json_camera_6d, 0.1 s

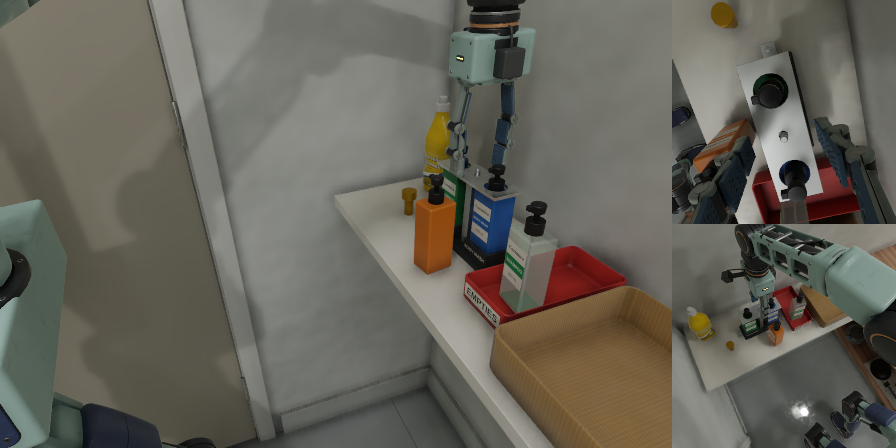R 222 -102 667, 7 86 50, 94 -22 25, 65. Camera 421, -6 -86 -50
{"arm": {"position": [0.222, -0.102, 0.667], "rotation": [-0.324, -0.456, 0.829, 0.944, -0.217, 0.249], "gripper": 0.065}}

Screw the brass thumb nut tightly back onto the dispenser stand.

{"arm": {"position": [0.217, -0.130, 0.663], "rotation": [-0.340, -0.452, 0.825, 0.938, -0.225, 0.264], "gripper": 0.065}}
